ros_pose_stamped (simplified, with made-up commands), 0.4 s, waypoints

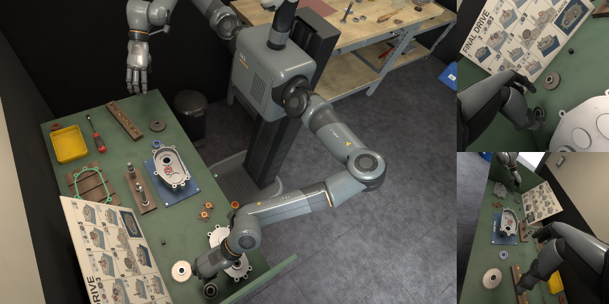R 467 -189 1107, 1 0 -100, 57 82 0, 96, tips 17 -13 122, 29 106 123, 6 107 125, -18 107 121. L 555 466 903, 2 18 -98, -99 15 1, 38, tips 17 -9 124, 27 -83 125, 6 -44 75, -13 -40 67. Base. Camera 678 600 1807, -37 -44 -82, -85 52 10
right_pose: {position: {x: 0.4668, y: -0.1891, z: 1.1067}, orientation: {x: 0.301, y: 0.954, z: -0.001, w: 0.004}}
right_gripper: {position: 0.0960}
right_thumb: {thumb_x: 0.0168, thumb_y: -0.0127, thumb_z: 0.1219}
right_index: {index_x: 0.0291, index_y: 0.1060, index_z: 0.1235}
right_middle: {middle_x: 0.0056, middle_y: 0.1070, middle_z: 0.1246}
right_ring: {ring_x: -0.0180, ring_y: 0.1068, ring_z: 0.1211}
left_pose: {position: {x: 0.5554, y: 0.4657, z: 0.9034}, orientation: {x: -0.649, y: 0.755, z: 0.061, w: 0.066}}
left_gripper: {position: 0.0376}
left_thumb: {thumb_x: 0.0169, thumb_y: -0.0095, thumb_z: 0.1235}
left_index: {index_x: 0.0269, index_y: -0.0835, index_z: 0.1250}
left_middle: {middle_x: 0.0056, middle_y: -0.0436, middle_z: 0.0747}
left_ring: {ring_x: -0.0131, ring_y: -0.0401, ring_z: 0.0668}
base: {forward: 0.0000, left: 0.0000, turn_left: 0.000}

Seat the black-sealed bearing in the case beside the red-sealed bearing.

right_pose: {position: {x: 0.4667, y: -0.1893, z: 1.1066}, orientation: {x: 0.301, y: 0.954, z: -0.002, w: 0.004}}
right_index: {index_x: 0.0291, index_y: 0.1059, index_z: 0.1235}
left_pose: {position: {x: 0.5720, y: 0.5111, z: 0.8791}, orientation: {x: -0.706, y: 0.701, z: 0.062, w: 0.082}}
left_gripper: {position: 0.0377}
left_thumb: {thumb_x: 0.0170, thumb_y: -0.0092, thumb_z: 0.1235}
left_index: {index_x: 0.0266, index_y: -0.0837, index_z: 0.1250}
left_middle: {middle_x: 0.0056, middle_y: -0.0436, middle_z: 0.0742}
left_ring: {ring_x: -0.0131, ring_y: -0.0401, ring_z: 0.0672}
base: {forward: 0.0000, left: 0.0000, turn_left: 0.001}
